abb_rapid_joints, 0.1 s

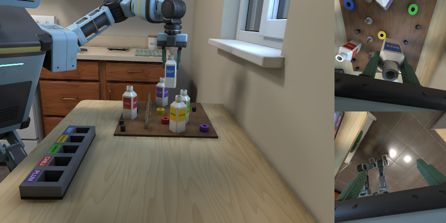R joints 153 62 -78 124 -56 112 -110, 358 -279 1041, 0 0 -100, 0 -100 0, 110. L joints 23 123 10 90 122 -87 -54, 457 523 995, 0 0 -100, 86 50 0, 43. Torso joints 293. Base. Camera 1062 -317 1153, -56 76 -32, 80 60 4
T_ROB_R: MoveAbsJ [152.8,62.2,-77.9,123.9,-56.1,111.8,-110.1], vmax, fine, tool0;
T_ROB_R: g_MoveTo 110.0;
T_ROB_L: MoveAbsJ [22.7,123.0,10.3,90.4,122.0,-87.0,-53.9], vmax, fine, tool0;
T_ROB_L: g_MoveTo 43.3;
Set_torso [292.8];
Set_base [0.0,0.0,0.0];

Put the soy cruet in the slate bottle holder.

T_ROB_R: MoveAbsJ [152.7,62.3,-78.0,124.0,-56.2,111.7,-110.2], vmax, fine, tool0;
T_ROB_L: MoveAbsJ [24.5,125.2,11.7,100.9,124.5,-84.1,-42.6], vmax, fine, tool0;
T_ROB_L: g_MoveTo 29.7;
Set_torso [293.9];
Set_base [0.0,0.1,0.0];
